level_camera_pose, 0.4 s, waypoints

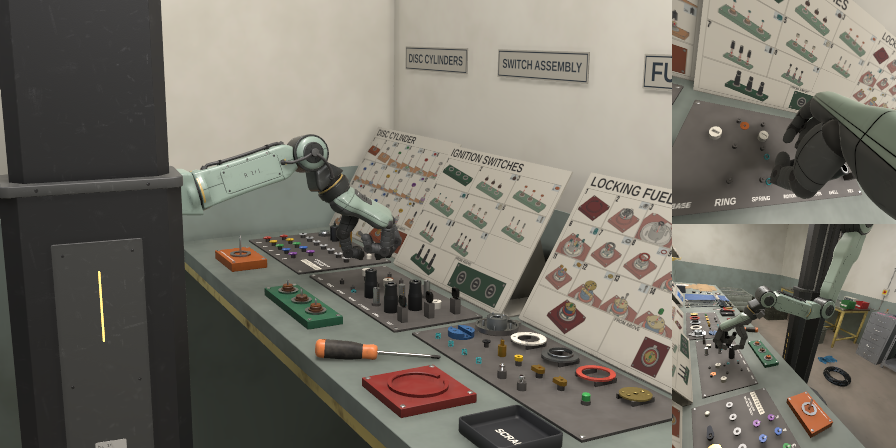R 64 458 1704, 0 99 13, 100 1 -1, 8, tips 22 37 129, 24 76 131, 8 52 89, -13 49 79. Base. Camera 1347, 0 22 98, 100 1 0
R516615676500599513600501499008t500500500i500500500m500500500r500500500 B500500500

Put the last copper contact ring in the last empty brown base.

R527620693502599514598500481008
